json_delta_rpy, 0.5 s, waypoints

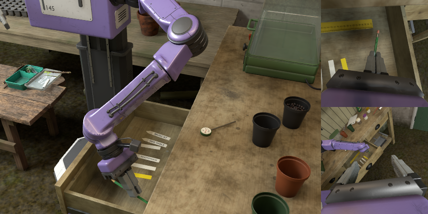R 440 -38 419, 39 72 -58, 75 -61 -26, 94. L 514 398 47, 17 53 -83, 95 -31 0, 6. Camera 1062 655 776, -77 -26 -59, -33 95 1

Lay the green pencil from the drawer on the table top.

{"right": {"position": {"x": -0.1, "y": -0.2, "z": 0.0}}, "left": {"position": {"x": -0.1, "y": -23.8, "z": 96.0}, "rotation": {"roll": 0.1, "pitch": 0.1, "yaw": -1.4}, "grip": 0.00}}
